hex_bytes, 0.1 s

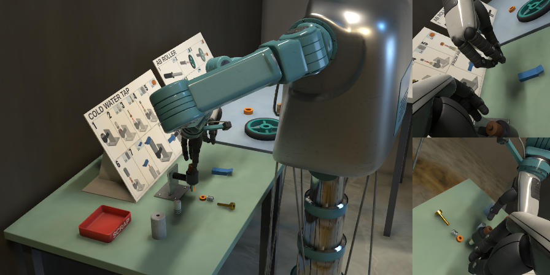R 12 741 1493, 2 100 -1, -41 0 -91, 0, tips 15 41 124, 21 52 126, 4 51 125. L -47 757 1390, 0 100 -1, 30 -1 -95, 34, tips 15 -22 125, 21 -71 126, 5 -71 125. Base. Camera 886, 0 44 90, 100 1 0

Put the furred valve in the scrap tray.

8C081983281283F82888280C7B97FF8008967E880B87A7E47FD809843800800800BFB800800800800800800800800800800800800
